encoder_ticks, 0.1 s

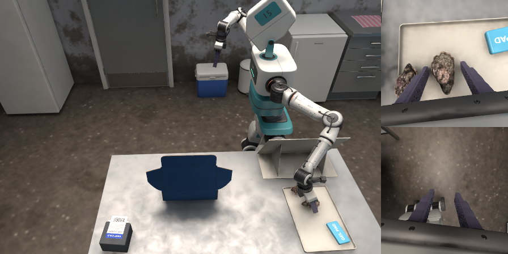R joints 140 58 -109 126 -63 93 -101, 346 -240 335, 14 -4 -99, -26 -97 0, 50. L joints 87 132 -120 88 79 -78 149, -83 663 23, -40 -6 -91, -15 99 0, 78. Torso joints 394. Base. Camera 521 1534 1333, 0 -75 -66, -100 1 -2
3644,2708,804,3482,1327,3111,903,50,3041,3547,680,3048,2948,1161,3739,78,394,0,0,2048

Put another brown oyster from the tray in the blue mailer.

3644,2708,804,3482,1327,3111,903,50,3041,3547,680,3048,2947,1161,3739,74,394,0,0,2048
